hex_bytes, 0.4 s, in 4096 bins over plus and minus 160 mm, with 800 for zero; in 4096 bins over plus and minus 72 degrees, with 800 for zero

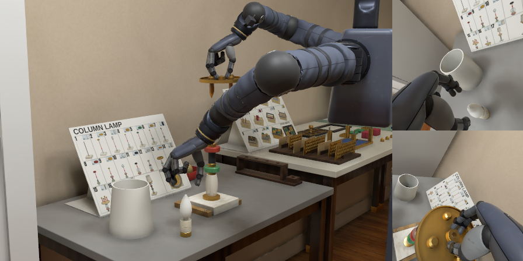R 80 127 1642, 0 100 0, -100 0 3, 19, tips 15 27 124, 24 61 126, 6 60 125, -10 42 56, -22 42 51. L -27 399 1353, 1 100 0, 99 -1 -15, 50, tips 15 -15 124, 24 -79 126, 6 -80 125, -10 -41 66, -22 -39 60. Base. Camera 560, 0 19 98, 100 0 0

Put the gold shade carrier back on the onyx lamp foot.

9D6922A2E7FA7FE783F3E8008008008017EF7F78008008007F680F7FC8008008007FB7F98518098067C27BA800800800800800800800800800800800800800800800800800800
